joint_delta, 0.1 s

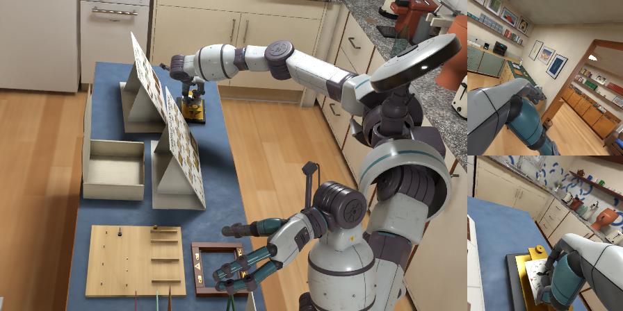R joints 92 52 -113 42 71 -86 122, 668 -808 69, -5 -6 -100, -58 -81 8, 8, tips 24 38 133, 26 78 135, 9 54 92. L joints 29 52 42 135 25 -104 91, 471 636 609, 90 3 -44, -2 -99 -11, 119, tips 21 14 152, 30 -130 154, 6 -130 154. Torso joints 551. Base. Camera 519 1418 1396, -3 -81 -58, -99 -7 15

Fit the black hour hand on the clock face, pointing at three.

R522539479582461546469501t500500500i500500500m500500500 L500500499500500500500500 B500500500
